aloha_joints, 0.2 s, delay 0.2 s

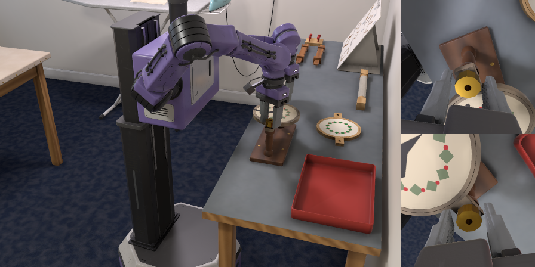R joints 144 24 52 118 111 75 163, 388 -70 921, 0 0 -100, 89 -47 0, 42. L joints 73 42 121 126 -27 -149 -157, 377 125 921, 0 0 -100, 88 -47 0, 42. Torso joints 633. Base. Camera 682 -1299 1598, -35 79 -50, 92 39 -2
[1.280, 0.739, 2.118, 2.192, -0.477, -2.605, -2.736, 0.44, 2.515, 0.426, 0.900, 2.066, 1.934, 1.315, 2.849, 0.44, 0.633, 0.000, 0.000, 0.000]

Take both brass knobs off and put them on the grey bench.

[1.268, 0.736, 2.130, 2.192, -0.467, -2.625, -2.800, 0.02, 2.523, 0.425, 0.894, 2.069, 1.941, 1.310, 2.933, 0.02, 0.633, 0.000, 0.000, 0.000]
